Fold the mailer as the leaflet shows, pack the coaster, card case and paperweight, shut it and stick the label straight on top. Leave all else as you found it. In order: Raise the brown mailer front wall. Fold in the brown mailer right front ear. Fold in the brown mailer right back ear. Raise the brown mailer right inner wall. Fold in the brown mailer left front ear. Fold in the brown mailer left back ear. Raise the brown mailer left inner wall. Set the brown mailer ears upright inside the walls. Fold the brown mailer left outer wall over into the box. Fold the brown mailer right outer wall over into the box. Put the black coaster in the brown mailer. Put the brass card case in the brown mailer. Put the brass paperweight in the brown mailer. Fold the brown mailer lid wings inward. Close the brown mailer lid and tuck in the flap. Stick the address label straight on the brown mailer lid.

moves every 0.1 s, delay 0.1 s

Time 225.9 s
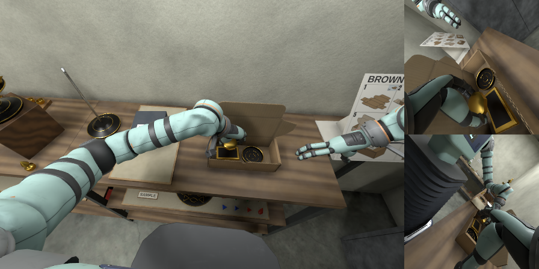C554 R577608306486599500401486503081t513469589i518610590m503611591e628553241 L519625331495598520402500480045t513491605i518434605m503433606e428594301 E506550

L499525499
L499520498
L499513499
L499507499
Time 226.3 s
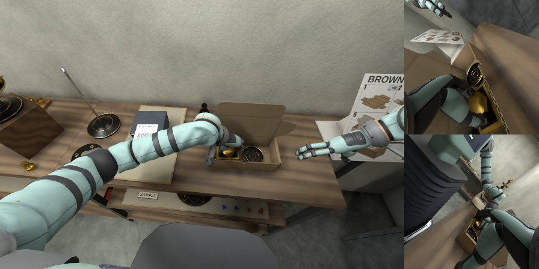C554 R577608306486599500401486503081t513469589i518610590m503611591e629553241 L519636331496598520402500480045t513491605i518434605m503433606e429598297 E506550

hold
hold
hold
L499498500500500500500
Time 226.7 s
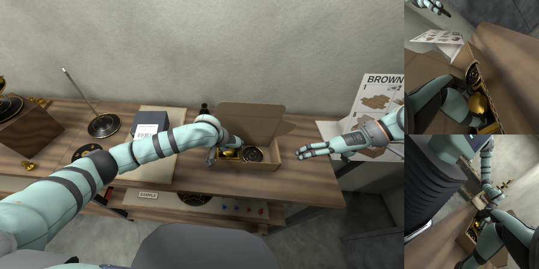C554 R577608306486599500401486503081t513469589i518610590m503611591e629554241 L519636332496598520402501480045t513491605i517434605m503434606e429599297 E506550

hold
hold
hold
L499498499
hold
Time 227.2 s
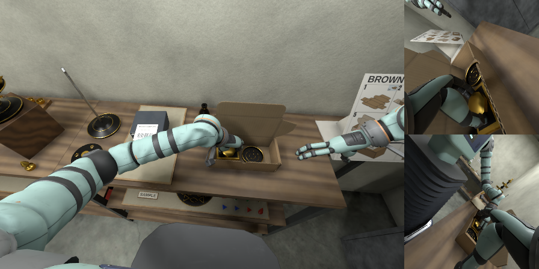C554 R577608306486599500401486503081t513469589i518610590m503611591e629553241 L519636332497598520402501480045t513491605i518434605m503434606e428599297 E506550

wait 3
Lt501489499i499505500m501506499
Lt500501500i500501500m500501500
Li500499500m500499500
Lt499501500i500498500m500498500
